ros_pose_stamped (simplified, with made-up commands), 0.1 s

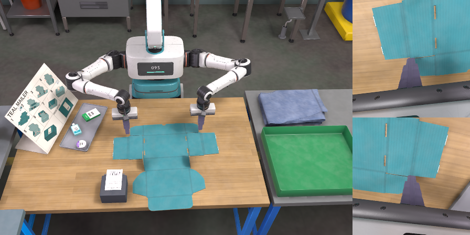R 446 -162 51, 1 2 -100, 3 -100 -1, 0. L 430 241 51, 1 -1 -100, 5 -100 1, 0. Base. Camera 1663 7 1491, -67 5 -74, 5 100 2
right_pose: {position: {x: 0.4459, y: -0.1624, z: 0.0509}, orientation: {x: -1.000, y: -0.017, z: -0.006, w: 0.008}}
right_gripper: {position: 0.0000}
left_pose: {position: {x: 0.4302, y: 0.2413, z: 0.0513}, orientation: {x: 1.000, y: 0.024, z: 0.005, w: 0.005}}
left_gripper: {position: 0.0000}
base: {forward: 0.0000, left: 0.0000, turn_left: 0.000}

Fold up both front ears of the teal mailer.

right_pose: {position: {x: 0.4208, y: -0.1706, z: 0.0308}, orientation: {x: -1.000, y: -0.018, z: -0.001, w: 0.004}}
left_pose: {position: {x: 0.4045, y: 0.2486, z: 0.0318}, orientation: {x: 1.000, y: 0.023, z: 0.000, w: 0.003}}
left_gripper: {position: 0.0004}
base: {forward: 0.0001, left: 0.0000, turn_left: 0.000}
